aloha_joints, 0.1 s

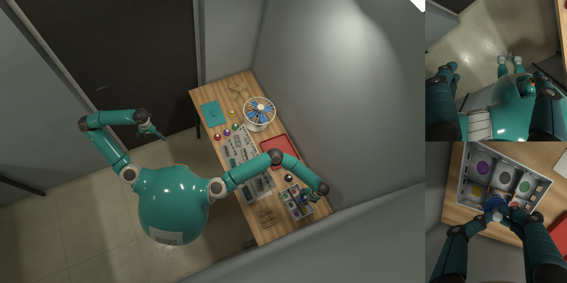R joints 124 74 115 75 61 73 4, 150 -749 117, 2 2 -100, 49 87 3, 10, tips 0 -14 145, 12 12 146, -12 14 146. L joints 135 81 -63 127 -42 104 -5, 277 180 348, -1 0 -100, 0 -100 0, 126, tips 0 75 145, 12 -74 147, -12 -74 147. Torso joints 435. Base. Camera -266 -241 1681, 40 6 -92, 17 -99 1
[2.362, 1.420, -1.098, 2.210, -0.741, 1.807, -0.094, 1.00, 0.000, 0.075, 0.145, 0.012, -0.074, 0.147, -0.012, -0.074, 0.147, 2.168, 1.296, 2.000, 1.315, 1.069, 1.269, 0.077, 0.08, 0.000, -0.014, 0.145, 0.012, 0.012, 0.146, -0.012, 0.014, 0.146, 0.435, 0.000, 0.000, 0.000]

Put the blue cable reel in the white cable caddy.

[2.362, 1.419, -1.099, 2.210, -0.741, 1.806, -0.093, 1.00, 0.000, 0.075, 0.145, 0.012, -0.074, 0.147, -0.012, -0.074, 0.147, 2.156, 1.298, 2.025, 1.322, 1.072, 1.250, 0.073, 0.00, 0.000, -0.004, 0.141, 0.012, 0.005, 0.144, -0.012, 0.002, 0.142, 0.435, 0.000, 0.000, 0.000]
